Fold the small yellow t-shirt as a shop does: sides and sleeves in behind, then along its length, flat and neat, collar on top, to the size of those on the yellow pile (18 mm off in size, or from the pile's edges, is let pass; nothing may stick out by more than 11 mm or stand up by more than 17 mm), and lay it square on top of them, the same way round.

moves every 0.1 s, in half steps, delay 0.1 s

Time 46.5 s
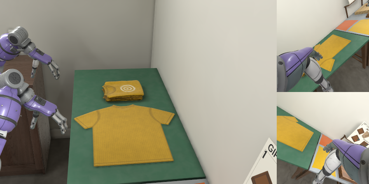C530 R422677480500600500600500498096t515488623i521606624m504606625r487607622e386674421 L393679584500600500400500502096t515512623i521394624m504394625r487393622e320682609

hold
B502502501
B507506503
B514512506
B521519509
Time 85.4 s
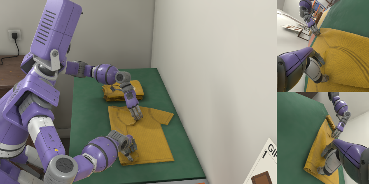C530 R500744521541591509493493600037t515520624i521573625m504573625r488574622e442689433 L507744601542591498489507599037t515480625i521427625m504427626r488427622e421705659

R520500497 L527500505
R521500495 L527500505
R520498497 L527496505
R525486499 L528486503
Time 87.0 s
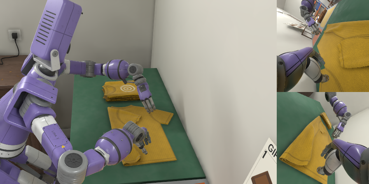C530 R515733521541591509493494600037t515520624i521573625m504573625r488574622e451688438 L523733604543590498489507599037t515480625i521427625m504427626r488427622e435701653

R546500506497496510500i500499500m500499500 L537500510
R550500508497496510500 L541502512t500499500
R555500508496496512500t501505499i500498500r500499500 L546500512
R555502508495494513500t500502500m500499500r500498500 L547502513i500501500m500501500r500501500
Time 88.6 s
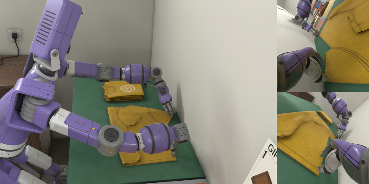C530 R547742527514599507482496598029t515525624i521569625m504569625r488570622e479690479 L551742611543590498490507599035t516478625i521428625m504428626r488427622e460694629

R500512500 L500512500
R499510502 L500510500
R500510500 L502510501
R500510500 L502510501
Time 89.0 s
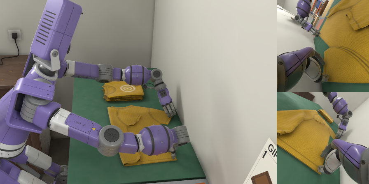C530 R547745527514599507482496598029t515525624i521569625m504569625r488570622e479691480 L552745611543590498490507599035t516478625i521428625m504428626r488427622e460694627

L500506500
hold
Lt500501500
hold
Rt500499500
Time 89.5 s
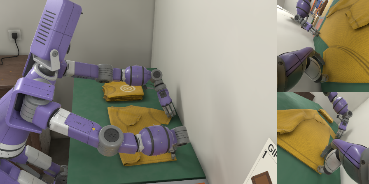C530 R547745527515599507482496598030t515525624i521569625m504569625r488570622e479691480 L552745611543590498490507599034t514478624i521428625m504428626r488427622e461695627

Rt500501500i500499500m500499500r500498500 Lt501499500i500502500m500502500r500502500
R500504500t501504500i500498500r500494500 Lt501496499m500502499r500506500
R501504503t501511498i500494499m500498500 L500504500t501490498i500506499m500503499r500506500
Rt502517496i499491498m500496499 L501504498t502484496i499509498m500505498r500505500
R500504504t502515496i499491498m500495499r500497500 Lt501485496i500509498
Rt501510497m500495499r500497500 Lt501490497m500504499r500502500
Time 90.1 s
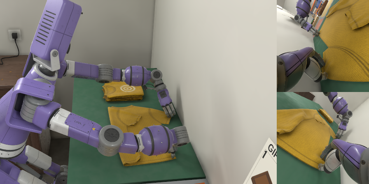C530 R547746527515599507482496598020t515531623i521566625m504568625r488565622e479692480 L552746611543590498490507599025t515471623i521432625m504431625r488433622e461695627

R499502502i500496499r500497500 Lt500494499i500504499m500503500r500502500
R499500502t500503499i500496499m500497499r500497500 L501500498i500504499m500503500r500503500
R501500503m500498500 Lt500497500m500503500
R501500503t500503499m500498500r500498500 L501500498t500497500i500504500m500503500r500503500
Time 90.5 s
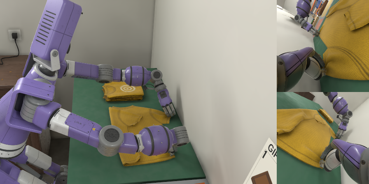C530 R547746528514599507482496598003t517543620i520559623m504562624r488562622e479692480 L552746611543590498490507599006t516458620i521439623m504436624r488436622e461695627

R500500504t500504499i500496499m500498500r500498500 Lt500497499m500503500r500503500
L501502498t500496499i500504499m500503500r500503500
R498502504t500504499i500495499m500498500 L501502498t501496499i500504499m500503500r500503500
Rt500505499r500499500e500494496 Lt501496499i500505499
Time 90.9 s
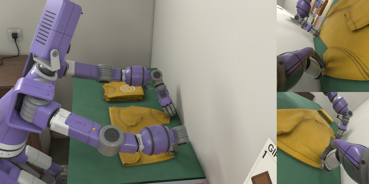C530 R547746528514599507482496598001t517543620i520559623m504559623r488559622e479692481 L552746610543590498490507599001t516457620i521442624m504440624r488440622e461695626

R501502503i500494499r500498500 Lt501495499m500502500r500502500
R501502503m500498500 L501502498i499505499m500502500r500502500
R500502504t500506498i500493498r500498500 Lt501494498i499506498m500503499
R499502502t500507498m500498500 Lt501493498r500502500
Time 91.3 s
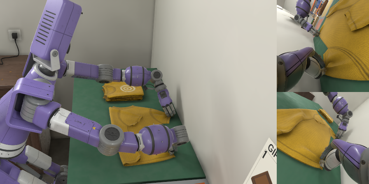C530 R547746529514599507482496598000t517543621i521558624m504558624r488557622e479691481 L552746610543590498490507599000t516456621i521442624m504442624r488443622e461695626

Li500507498
Rt500508497i500493498m500498499r500499500
Ri500492498m500497499 Lm500503500r500501500
Rt500508497r500499500 Lt501492497i500508498
Rr500499500 Lr500501500
Rt500509497i499492497r500498500 Lt501491497m501503499r500501500
Li500508497r500502500
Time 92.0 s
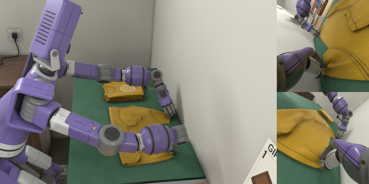C530 R547746529514599507482496598000t517543622i521558625m504556624r488554622e479691480 L552745610543590498490507599000t516457622i521443625m504444624r488446622e461695626

Li499509497
Ri500491497m500498499 Lt501490496m500503499
Rt500509496
R500502500501500498500 L498498499t501490496
R498498499499500497500 L496490498503500499500
R498496499498500495500 L496482500504498497500r500501500
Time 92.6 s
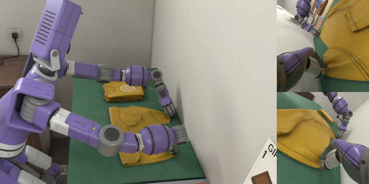C530 R547746529515599507482496598000t517543622i521558625m504555623r488553622e479691480 L552745610543590498490507599000t516457622i520443625m504445624r488447622e460695627

R497494501498500495500 L494478499
R496492500498500495500 L492478498503498499500
R496490500499500493500 L492476498504498497500
R496490500499502493500 L489476499504498497500
